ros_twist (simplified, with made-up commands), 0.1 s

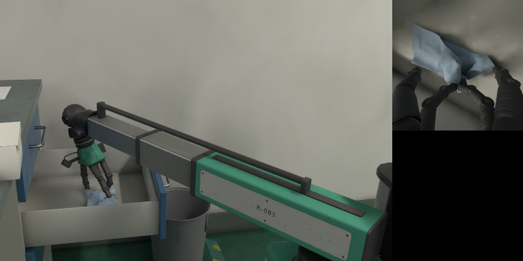R 518 -618 457, -30 14 -95, 48 -84 -27, 126, tips 18 -77 146, 18 75 147, -18 7 143, -18 -8 144. Camera 459 675 1180, -17 -91 -38, -99 16 4

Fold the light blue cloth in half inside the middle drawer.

twist: {linear: {x: -0.018, y: 0.016, z: -0.004}, angular: {x: -0.45, y: 0.09, z: -0.37}}
gripper: {position: 0.126}
thumb: {thumb_x: 0.000, thumb_y: 0.000, thumb_z: 0.000}
index: {index_x: 0.000, index_y: 0.000, index_z: 0.000}
middle: {middle_x: 0.000, middle_y: 0.000, middle_z: 0.000}
ring: {ring_x: 0.000, ring_y: 0.000, ring_z: 0.000}
